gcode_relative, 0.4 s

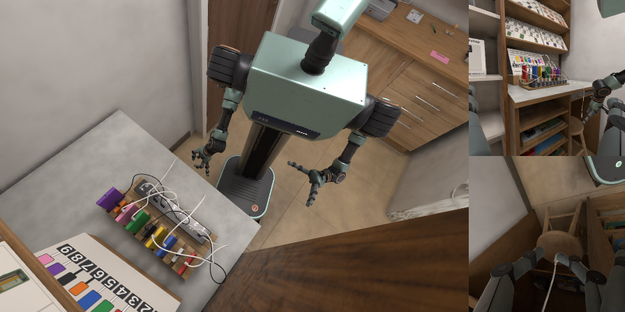R 129 -335 696, 14 -45 -88, 54 78 -31, 59, tips 0 -13 146, 12 104 128, -12 23 147. L 164 171 947, 56 -80 20, -81 -58 -5, 126, tips 0 96 132, 12 -103 128, -12 -103 128. Base. Camera 585 -99 1848, -44 -3 -90, -31 94 12

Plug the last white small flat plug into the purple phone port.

T1 G91 G1 X52.1 Y-9.8 Z-35.7 A-2.8 B-3.3 C-0.1 S58.1
T2 G91 G1 X0.5 Y-0.1 Z-0.1
